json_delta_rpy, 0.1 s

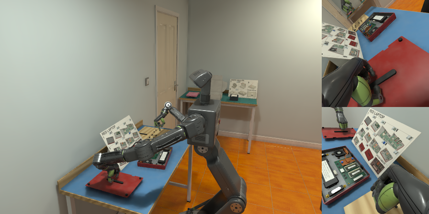R 439 -271 143, -23 29 -93, 79 61 -1, 0, tips 21 44 80, 17 47 124, 6 44 74, -10 40 66, -22 39 60. L 503 362 37, -1 -1 -100, 3 100 -1, 15, tips 17 -26 107, 17 -68 107, 6 -44 74, -10 -40 66, -22 -39 60. Base. Camera -201 1395 877, 34 -90 -29, -94 -35 0

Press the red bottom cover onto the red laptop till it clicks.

{"left": {"position": {"x": -0.5, "y": 0.0, "z": -6.2}}}
